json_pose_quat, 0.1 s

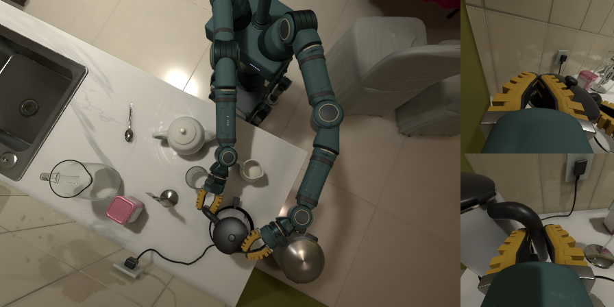R 788 297 149, 94 25 -21, 26 -97 1, 20. L 810 484 246, 93 -36 -2, -36 -93 0, 0. Camera 708 344 1124, -13 -9 -99, -59 81 0
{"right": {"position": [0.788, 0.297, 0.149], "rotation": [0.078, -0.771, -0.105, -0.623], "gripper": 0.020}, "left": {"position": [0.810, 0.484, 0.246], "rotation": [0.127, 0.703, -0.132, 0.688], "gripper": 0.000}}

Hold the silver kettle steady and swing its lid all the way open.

{"right": {"position": [0.787, 0.299, 0.150], "rotation": [0.083, -0.771, -0.102, -0.623], "gripper": 0.007}, "left": {"position": [0.810, 0.471, 0.270], "rotation": [0.125, 0.718, -0.133, 0.672]}}
